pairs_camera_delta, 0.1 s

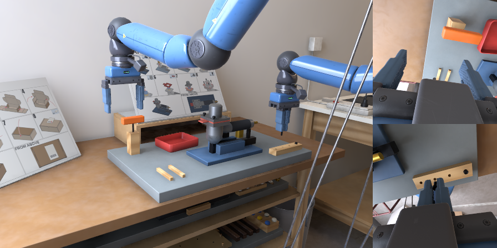R 332 12 1128, -2 97 26, 88 -10 46, 9. L -190 -53 990, -2 96 27, 84 -13 53, 94. Base. Camera 419, 2 -96 -27

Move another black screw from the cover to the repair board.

R: position x=+26 y=+23 z=+11 rotation rx=+0.6 ry=-4.3 rz=-1.3 grip=-9 | L: position x=+0 y=+0 z=+0 | base forward=+0 left=+0 turn_left=+0.0
